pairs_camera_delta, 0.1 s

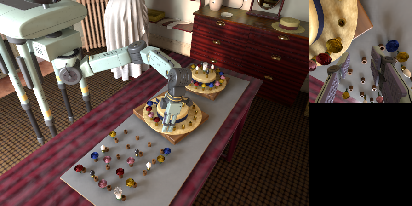R 52 94 1008, -18 78 60, 17 62 -76, 38. Base. Camera 1639, 1 -78 -63

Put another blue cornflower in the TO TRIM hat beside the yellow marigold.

position x=+1 y=+22 z=-18 rotation rx=-0.2 ry=-6.4 rz=-5.1 | base forward=+0 left=+0 turn_left=+0.0
